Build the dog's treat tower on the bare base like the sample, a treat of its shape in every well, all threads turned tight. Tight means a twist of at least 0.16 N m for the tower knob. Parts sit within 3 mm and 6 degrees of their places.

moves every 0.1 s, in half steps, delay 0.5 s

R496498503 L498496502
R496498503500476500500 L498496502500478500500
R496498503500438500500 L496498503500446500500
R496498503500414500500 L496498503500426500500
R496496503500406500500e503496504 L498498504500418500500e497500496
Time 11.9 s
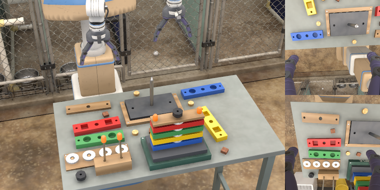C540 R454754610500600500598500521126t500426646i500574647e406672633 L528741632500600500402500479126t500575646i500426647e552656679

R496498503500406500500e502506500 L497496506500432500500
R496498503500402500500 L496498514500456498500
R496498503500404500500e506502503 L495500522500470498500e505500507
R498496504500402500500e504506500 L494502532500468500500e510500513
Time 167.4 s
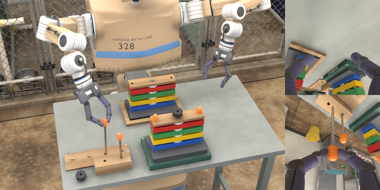C540 R463763537544583465562500578012t500486645i500515646e406714611 L574793625473591470574500433069t500544646i500457647e627730689

R527464598502466498500e487482521
R527464598502464498500
R527464598502464498500
R527464598502464498500
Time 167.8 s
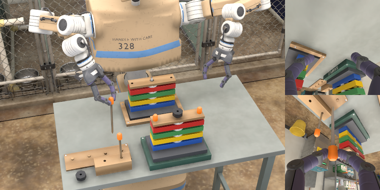C540 R468756554550582474545500589012t500486645i500515646e400712615 L574793625473591470574500433069t500544646i500457647e627730689

R527466598502466498500
R527468598500464498500
R527478596500466498500
R525488590502468500500
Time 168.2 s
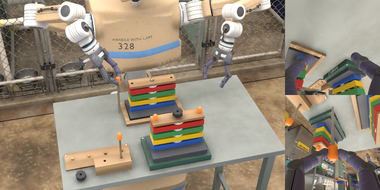C540 R474749574556582488522500598012t500486645i500515646e395708620 L574793625473591470574500433069t500544646i500457647e627730689

R521498577502474500500
R517504558502482498500
R508504535
hold
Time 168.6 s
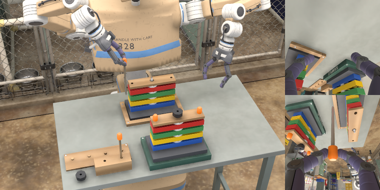C540 R480742594558582502497500600012t500486645i500515646e394706623 L574793625473591470574500433069t500544646i500457647e627730689

hold
hold
hold
hold
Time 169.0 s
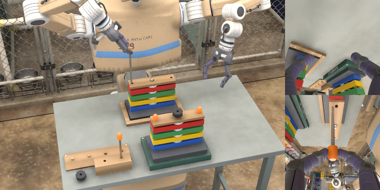C540 R485742611557581513478500598012t500486645i500515646e395706622 L574793625473591470574500433069t500544646i500457647e626730689

hold
R498498502
hold
hold
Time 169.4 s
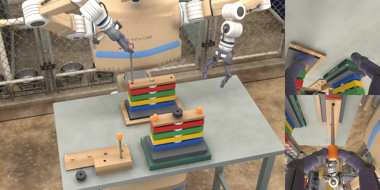C540 R485742612557581514478499598012t500486645i500515646e395706622 L574793625473591470574500433069t500544646i500457647e626730689

R498500502502500502500
R500502502502500504500
R500506502
R498510502
R496512502
R498514502e496504498
R498516504
R498520504
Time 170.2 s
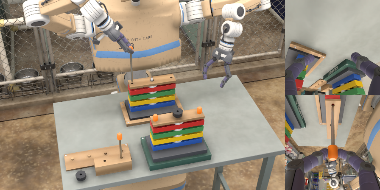C540 R485743611556582514478498598012t500486645i500515646e396706622 L574793625473591470574500433069t500544646i500457647e627730689

R498528502
R498538502
R498550502
R498560502
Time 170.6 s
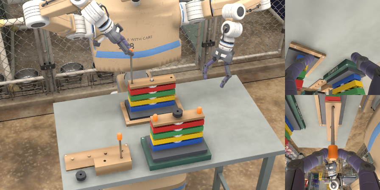C540 R485746611555582514478498598012t500486645i500515646e395707621 L574793625473591470574500433069t500544646i500457647e627730689

R498564502
R498562502
R498564504
R496564503e496530485
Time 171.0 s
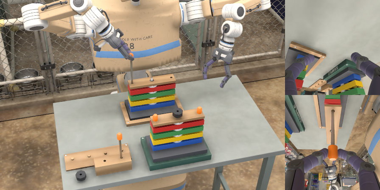C540 R485753611555582514478498598012t500486645i500515646e393712618 L574793625473591470574500433069t500544646i500457647e627730689

R498556502e497524488
R498548502e499520490
R498536502
R498526504
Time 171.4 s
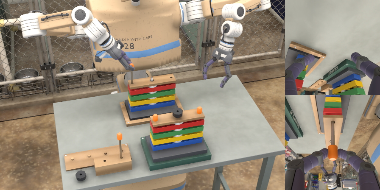C540 R485765611555582514478498598012t500486645i500515646e392717615 L574793625473591470574500433069t500544646i500457647e627730689

R498514502500500500500
R498510502
hold
hold
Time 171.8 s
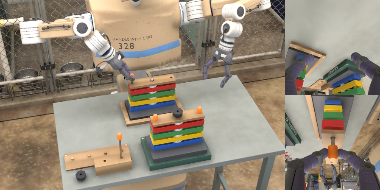C540 R485777611555582514478498598012t500486645i500515646e391722613 L574793625473591470574500433069t500544646i500457647e627730689

hold
Rt500514494i500478490
Rt500501500i500499500
Rt500498500i500502500
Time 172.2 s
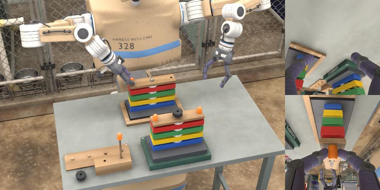C540 R485782611555582514478498598012t500486645i500515646e391725611 L574793625473591470574500433069t500544646i500457647e627730689

Rt500496500i500504500
Rt500489500i500510500
R498494502t500483500i500516500
R498474502500500502500t500487500i500512500
R498454500t500494500
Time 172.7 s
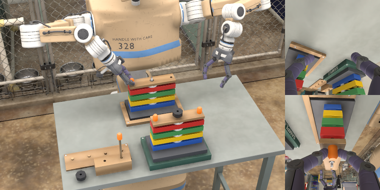C540 R485782611555582514478498598013t500485645i500515646e391725611 L574793625473591470574500433069t500544646i500457647e627730689

R499446492500506500500
R496450479500514500500
R492466453498520500500
R487482428498524500500
